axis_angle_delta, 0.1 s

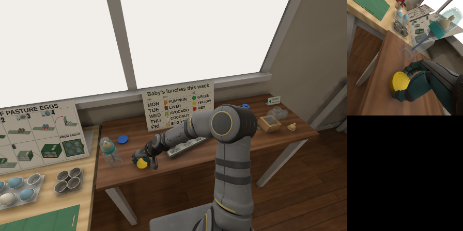R 433 193 15, 0 0 -100, 49 87 0, 49, tips 13 10 105, 21 72 105, 4 72 105. Base. Camera 20 139 698, 71 -17 -69, -24 -97 0

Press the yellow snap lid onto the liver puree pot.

position: 0.0 0.0 0.0; gripper: 3.4; thumb: 0.4 4.3 -1.6; index: -0.3 -2.6 -0.5; middle: 0.0 -2.3 -0.6
base: 0.0 0.0 0.0
